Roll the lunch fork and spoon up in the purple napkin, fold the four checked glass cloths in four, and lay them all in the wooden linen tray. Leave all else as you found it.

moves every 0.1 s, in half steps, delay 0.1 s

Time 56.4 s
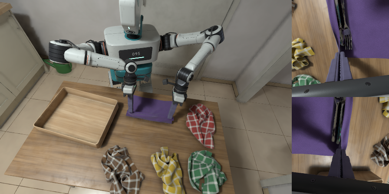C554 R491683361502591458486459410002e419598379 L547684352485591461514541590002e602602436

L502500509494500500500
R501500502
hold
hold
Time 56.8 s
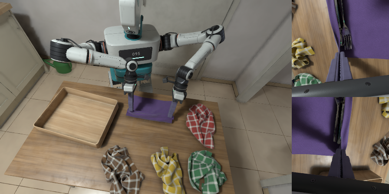C554 R491683362502590456486457411002e420598379 L547684353485590458514544589002e604603438

hold
R502504506493500501500 L502504506496500501500
R503506510488500502500 L503506510488500502500e523518517
R503506513487500503500 L505506512487500503500e528524521
R505506512488500502500 L505508512488500502500e524520522
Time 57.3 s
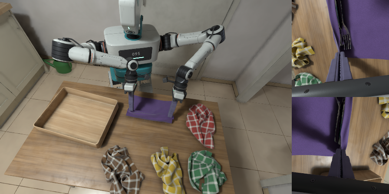C554 R492684363501587451486452413002e425596379 L548684355484587454513548587003e607606441

R503508510488500502500 L503508510488500502500e522522520
R502508512488500502500 L503506510488500502500e522522520
R503508510488500502500 L502508512488500502500e521524519
R503508510488500502500 L502510512488500502500e521526519
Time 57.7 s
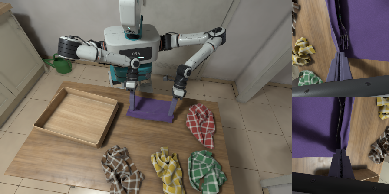C554 R493686366500583444487444418002e432594381 L549686357483583446512556582003e612611445

R502510509488500502500 L502510509488500502500
R502510509488500502500 L502510509488500502500
R501510510488500502500 L502512509488500502500
R501510510488500502500 L502510509488500502500e518532519
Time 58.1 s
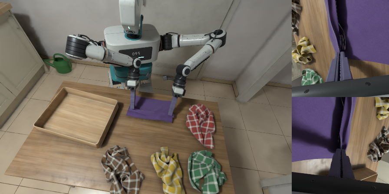C554 R493688368499577436488437423002e440594382 L549688359482577439512563577003e616616449

R501512507488500502500 L501512507488500502500e520538517
R501514507487500503500 L501512507487500503500e518540519
R501514507487500503500 L501512507487500503500
R502514506488500502500 L501514504488500502500
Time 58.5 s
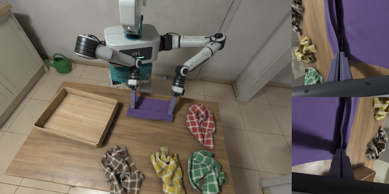C554 R493691370497571429489429430002e450595383 L549691361480571432510570570003e619624453

R500516503488500502500 L501516504488500502500
R500514503490500503500 L501516504488500502500
R500508503494500502500
L500502500
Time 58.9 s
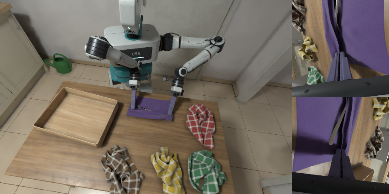C554 R493694370496565424491424436002e458597385 L549694362479564426509576564002e621630455

hold
hold
hold
hold
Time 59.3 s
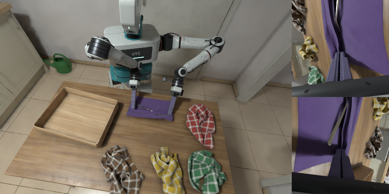C554 R493694370496565424490424436002e458597385 L549694362479564426509576564002e621630455

L500498500500500500510
L500496500500500500518
L500494500
L500494500
L500494500
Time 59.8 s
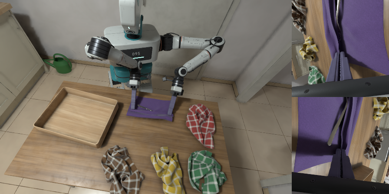C554 R493694370496565424490424436002e458597385 L549692362479564426509577564018e621629455

L501500504
L503492513504504502500
L504482526508506503500
L502476530507506505500e508504540
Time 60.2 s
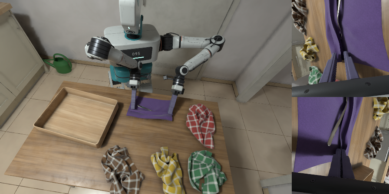C554 R493694370496565424490424436002e458597385 L550691364478566428510575565020e621629457

L499478527507506505500e507506536
R500496497507498496500 L492484525510508505497
R499492496515496493500 L483486523511510507500
R499490496516496491500 L473490518512510508500
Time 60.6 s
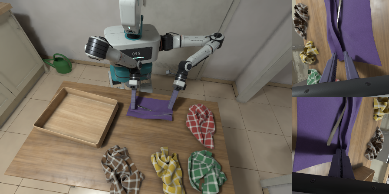C554 R493693370499569428489428432002e452596383 L548686371470569435511571570020e623628465

R499492496516496491500 L467496517513510510500
R499492496516496491500 L463500515513510510492
R500490494518496493500 L459498514512510511490
R500490494518496493500 L458500515512510511500
